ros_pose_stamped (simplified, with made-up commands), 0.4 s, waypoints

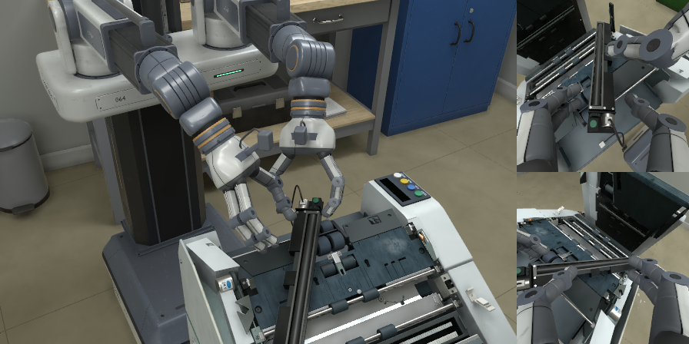R 763 -108 187, 63 29 -72, 57 -80 18, 72, tips 0 -46 145, 12 44 146, -12 44 146. L 707 -18 149, 45 -30 -84, -70 -70 -13, 62, tips 0 41 146, 12 -39 147, -12 -39 147. Camera 1257 -417 695, -71 40 -58, 49 87 -1
right_pose: {position: {x: 0.7631, y: -0.1078, z: 0.1871}, orientation: {x: -0.872, y: -0.314, z: -0.374, w: 0.033}}
right_gripper: {position: 0.0725}
right_thumb: {thumb_x: 0.0000, thumb_y: -0.0457, thumb_z: 0.1454}
right_index: {index_x: 0.0115, index_y: 0.0439, index_z: 0.1464}
right_middle: {middle_x: -0.0115, middle_y: 0.0439, middle_z: 0.1464}
left_pose: {position: {x: 0.7070, y: -0.0179, z: 0.1494}, orientation: {x: 0.879, y: -0.383, z: 0.280, w: 0.050}}
left_gripper: {position: 0.0622}
left_thumb: {thumb_x: 0.0000, thumb_y: 0.0406, thumb_z: 0.1456}
left_index: {index_x: 0.0115, index_y: -0.0385, index_z: 0.1467}
left_middle: {middle_x: -0.0115, middle_y: -0.0389, middle_z: 0.1468}

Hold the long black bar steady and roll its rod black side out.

right_pose: {position: {x: 0.7284, y: -0.1205, z: 0.2171}, orientation: {x: -0.873, y: -0.318, z: -0.368, w: 0.035}}
right_gripper: {position: 0.0726}
right_thumb: {thumb_x: 0.0000, thumb_y: -0.0451, thumb_z: 0.1457}
right_index: {index_x: 0.0115, index_y: 0.0443, index_z: 0.1464}
right_middle: {middle_x: -0.0115, middle_y: 0.0443, middle_z: 0.1464}
left_pose: {position: {x: 0.6965, y: -0.0065, z: 0.2094}, orientation: {x: 0.879, y: -0.383, z: 0.280, w: 0.051}}
left_gripper: {position: 0.0766}
left_thumb: {thumb_x: 0.0000, thumb_y: 0.0477, thumb_z: 0.1454}
left_index: {index_x: 0.0115, index_y: -0.0457, index_z: 0.1465}
left_middle: {middle_x: -0.0115, middle_y: -0.0455, middle_z: 0.1466}
